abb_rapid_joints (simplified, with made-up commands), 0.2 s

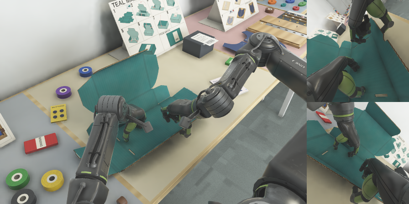R joints 96 16 -95 121 51 -95 104, 420 14 43, 11 0 -99, 99 0 11, 31, tips 16 15 108, 16 78 108, 6 44 74, -10 40 66, -21 39 60. L joints 71 42 -66 97 85 -65 -25, 517 111 17, 13 3 -99, -32 95 -1, 55, tips 13 -11 124, 22 -84 125, 6 -79 125, -10 -40 61, -21 -40 55. Torso joints 246. Base. Camera 26 482 669, 56 -52 -65, -67 -74 2
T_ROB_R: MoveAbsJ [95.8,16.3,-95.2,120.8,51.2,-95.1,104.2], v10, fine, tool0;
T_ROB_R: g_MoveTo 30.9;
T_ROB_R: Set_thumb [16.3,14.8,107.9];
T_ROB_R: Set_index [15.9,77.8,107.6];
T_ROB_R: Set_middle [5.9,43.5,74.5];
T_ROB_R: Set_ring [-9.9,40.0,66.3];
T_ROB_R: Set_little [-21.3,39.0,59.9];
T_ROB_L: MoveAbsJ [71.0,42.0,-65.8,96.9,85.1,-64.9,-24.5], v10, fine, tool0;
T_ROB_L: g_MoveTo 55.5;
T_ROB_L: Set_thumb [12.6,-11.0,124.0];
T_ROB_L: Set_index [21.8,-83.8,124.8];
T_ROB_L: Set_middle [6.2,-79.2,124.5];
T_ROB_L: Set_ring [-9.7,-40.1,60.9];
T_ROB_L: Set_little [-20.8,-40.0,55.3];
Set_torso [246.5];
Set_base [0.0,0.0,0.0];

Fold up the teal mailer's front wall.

T_ROB_R: MoveAbsJ [97.0,16.4,-95.8,119.0,48.8,-94.0,103.0], v150, fine, tool0;
T_ROB_R: g_MoveTo 28.7;
T_ROB_R: Set_thumb [15.9,16.4,106.4];
T_ROB_R: Set_index [15.9,78.5,107.3];
T_ROB_R: Set_middle [6.0,43.5,74.6];
T_ROB_R: Set_ring [-9.9,40.1,66.5];
T_ROB_R: Set_little [-21.0,39.0,60.0];
T_ROB_L: MoveAbsJ [69.4,42.0,-66.8,96.3,84.7,-64.1,-25.6], v80, fine, tool0;
T_ROB_L: g_MoveTo 41.2;
T_ROB_L: Set_thumb [15.6,-14.0,124.0];
T_ROB_L: Set_index [24.0,-80.7,125.2];
T_ROB_L: Set_middle [6.2,-79.9,125.3];
T_ROB_L: Set_ring [-9.7,-41.2,59.6];
T_ROB_L: Set_little [-20.7,-39.5,54.6];
Set_base [0.2,0.0,0.0];
